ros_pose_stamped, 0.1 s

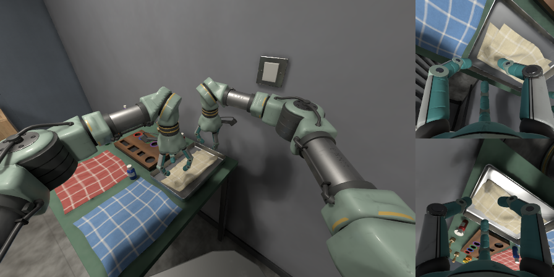R 650 -226 119, 17 -8 -98, -54 82 -16, 54, tips 0 -35 147, 31 18 146, -30 17 147. L 545 -54 119, 0 0 -100, 100 7 0, 54, tips 0 35 147, 30 -17 146, -30 -18 147. Base. Head -19 35. Camera 111 -30 534, 78 -26 -57, -32 -95 0
right_pose: {position: {x: 0.6498, y: -0.2258, z: 0.1192}, orientation: {x: -0.291, y: 0.952, z: -0.064, w: 0.070}}
right_gripper: {position: 0.0541}
right_thumb: {thumb_x: 0.0000, thumb_y: -0.0351, thumb_z: 0.1466}
right_index: {index_x: 0.0307, index_y: 0.0176, index_z: 0.1464}
right_middle: {middle_x: -0.0300, middle_y: 0.0174, middle_z: 0.1470}
left_pose: {position: {x: 0.5445, y: -0.0540, z: 0.1191}, orientation: {x: -0.681, y: -0.733, z: -0.003, w: 0.000}}
left_gripper: {position: 0.0541}
left_thumb: {thumb_x: 0.0000, thumb_y: 0.0352, thumb_z: 0.1468}
left_index: {index_x: 0.0303, index_y: -0.0175, index_z: 0.1464}
left_middle: {middle_x: -0.0302, middle_y: -0.0175, middle_z: 0.1470}
base: {forward: 0.0000, left: 0.0000, turn_left: 0.000}
head: {pan: -0.327, tilt: 0.604}

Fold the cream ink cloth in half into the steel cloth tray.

right_pose: {position: {x: 0.6497, y: -0.2259, z: 0.1191}, orientation: {x: -0.291, y: 0.952, z: -0.064, w: 0.070}}
right_gripper: {position: 0.0542}
right_thumb: {thumb_x: 0.0000, thumb_y: -0.0352, thumb_z: 0.1465}
right_index: {index_x: 0.0308, index_y: 0.0177, index_z: 0.1464}
right_middle: {middle_x: -0.0301, middle_y: 0.0176, middle_z: 0.1470}
left_pose: {position: {x: 0.5455, y: -0.0529, z: 0.1188}, orientation: {x: -0.681, y: -0.732, z: 0.003, w: 0.003}}
left_gripper: {position: 0.0588}
left_thumb: {thumb_x: 0.0000, thumb_y: 0.0392, thumb_z: 0.1468}
left_index: {index_x: 0.0333, index_y: -0.0195, index_z: 0.1464}
left_middle: {middle_x: -0.0333, middle_y: -0.0195, middle_z: 0.1470}
base: {forward: 0.0000, left: 0.0003, turn_left: 0.000}
